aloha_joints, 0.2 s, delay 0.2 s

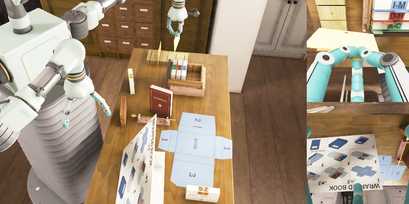R joints 104 23 -73 114 -116 131 138, 378 -59 348, 0 0 -100, 0 100 0, 142, tips 0 -82 147, 71 41 147, -71 41 147. L joints 82 100 -71 94 -133 127 -81, 278 639 247, 0 0 -100, 86 -50 0, 0, tips 0 6 147, 6 -4 146, -8 -6 147. Torso joints 369. Base. Camera 985 -456 1098, -43 55 -72, 79 61 0
[1.439, 1.745, -1.232, 1.643, -2.320, 2.216, -1.410, 0.00, 0.000, 0.006, 0.147, 0.006, -0.004, 0.146, -0.008, -0.006, 0.147, 1.819, 0.393, -1.281, 1.990, -2.028, 2.290, 2.415, 1.00, 0.000, -0.082, 0.147, 0.071, 0.041, 0.147, -0.071, 0.041, 0.147, 0.369, 0.000, 0.000, 0.000]

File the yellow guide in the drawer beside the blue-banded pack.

[1.425, 1.479, -1.177, 1.560, -2.418, 2.282, -1.283, 0.01, 0.000, -0.007, 0.140, -0.007, 0.004, 0.137, 0.009, 0.005, 0.136, 1.818, 0.393, -1.279, 1.994, -2.028, 2.289, 2.418, 1.00, 0.000, -0.082, 0.147, 0.071, 0.041, 0.147, -0.071, 0.041, 0.147, 0.370, 0.000, 0.000, 0.000]
